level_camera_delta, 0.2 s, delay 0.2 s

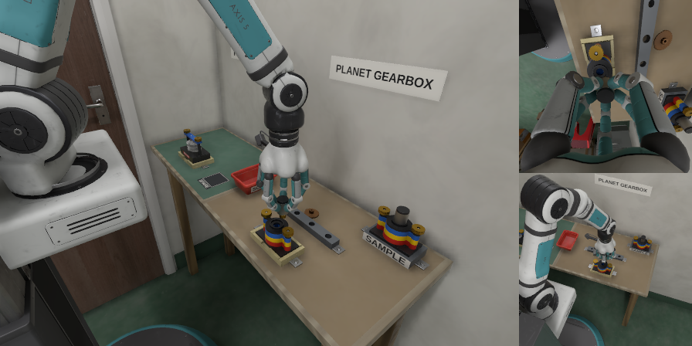R 45 379 521, 1 100 0, 91 -1 -42, 22, tips 0 -20 146, 18 -6 145, 12 15 146, -11 16 146, -18 -6 146. Base. Camera 511, -1 50 86, 100 2 0

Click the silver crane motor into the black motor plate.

R488509500500500501485t500509495i488504494m491488493r508489493l513505493 B500500500
